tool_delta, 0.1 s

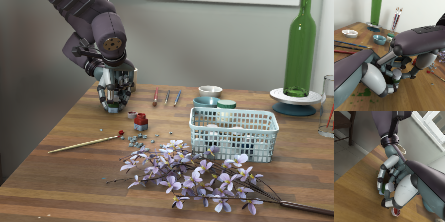R -133 445 1483, 1 100 7, 12 -7 99, 9, tips 17 23 121, 16 60 122, 7 35 69, -9 34 60, -22 34 54. L -124 458 1488, 11 63 -77, -99 0 -14, 14, tips 16 -15 139, 15 -49 142, 7 -37 66, -9 -36 58, -23 -36 52. Camera 473, 1 30 95, 100 -4 0

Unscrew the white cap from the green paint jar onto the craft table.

R501498500499502475501t500499500i500502500m500500501r500499502l500500501 L500500501500500500487t503468492i505531483m500501501r500500500l500500500
